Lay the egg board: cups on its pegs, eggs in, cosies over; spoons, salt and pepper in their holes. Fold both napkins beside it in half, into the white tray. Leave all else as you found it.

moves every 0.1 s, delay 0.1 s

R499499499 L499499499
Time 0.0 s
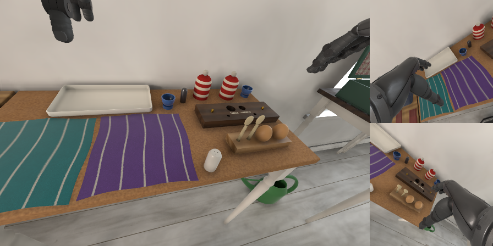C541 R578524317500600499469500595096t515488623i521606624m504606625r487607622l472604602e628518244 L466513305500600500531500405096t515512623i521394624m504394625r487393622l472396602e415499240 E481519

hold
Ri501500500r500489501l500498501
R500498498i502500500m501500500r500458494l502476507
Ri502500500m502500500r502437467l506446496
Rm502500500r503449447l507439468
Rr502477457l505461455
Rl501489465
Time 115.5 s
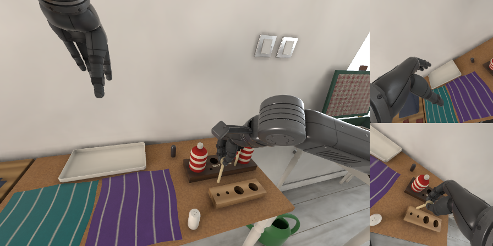C531 R536577333500600500483500599001t515539625i523556625m507554626r490543556l478542551e615549293 L459523327500600500533500405096t515512623i521394624m504394625r487393622l472396602e414510257 E481519

R498499520500509500500
R498499521501509500500
R497499521501509500500
R498499520501508500500
R498499518500508500500
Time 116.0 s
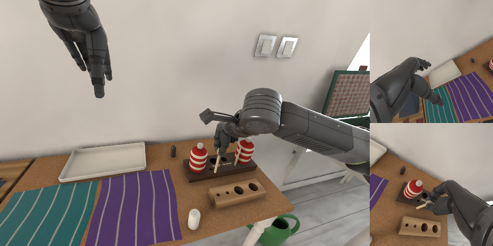C531 R535578344499600500498500600001t515539625i523556625m507554626r490543556l478542551e609549298 L459523327500600500533500405096t515512623i521394624m504394625r487393622l472396602e414510257 E481519

R498500517500508500500
R498502514500508500500
R498504510501506499500
R499508507
R499510505501501500500e498500501
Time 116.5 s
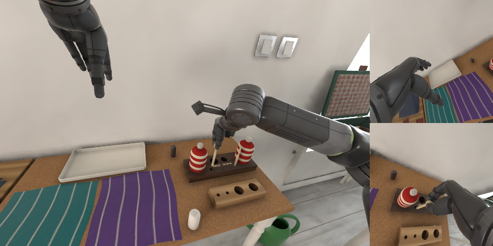C531 R534580351500600500511500599001t515539625i523556625m507554626r490543556l478542551e605549302 L459523327500600500533500405096t515512623i521394624m504394625r487393622l472396602e414510256 E481519

R499510502
R500506499
R499503498
hold
R499499499
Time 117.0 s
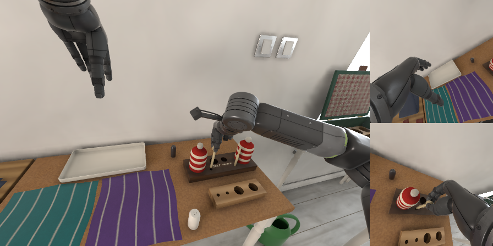C531 R534584353500600501511499599001t515539625i523556625m507554626r490543556l478542551e605549301 L459523327500600500533500405096t515512623i521394624m504394625r487393622l472396602e414510256 E481519

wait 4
R500499499
R501501498
R502502498
R501503498i500495499
R501502499
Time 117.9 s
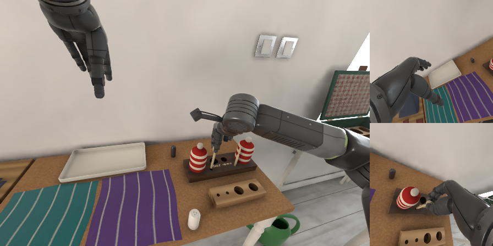C531 R535585352500600501511499599001t515539625i523556625m507554626r490543556l478542551e606550301 L459523327500600500533500405096t515512623i521394624m504394625r487393622l472396602e414510256 E481519

R500502499
R500502499
R499503498
R499504498
R499499499
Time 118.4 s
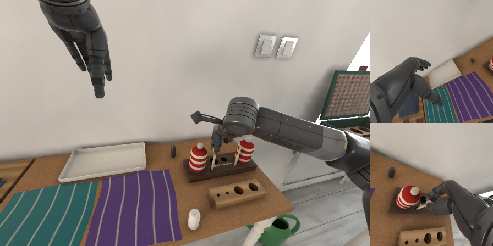C531 R535586352500600501511499599001t515539625i524556626m507554626r490543556l478542551e606551301 L459523327500600500533500405096t515512623i521394624m504394625r487393622l472396602e414510256 E481519

R500498499
hold
hold
hold
hold
hold
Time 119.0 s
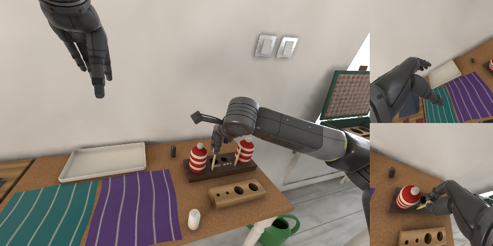C531 R535586352500600501511499599001t515539625i524556626m507554626r490543556l478542551e606551301 L459523327500600500533500405096t515512623i521394624m504394625r487393622l472396602e414510256 E481519

R499498499
R498497500
R497497500
R497498501t502513496i498495498
hold
hold
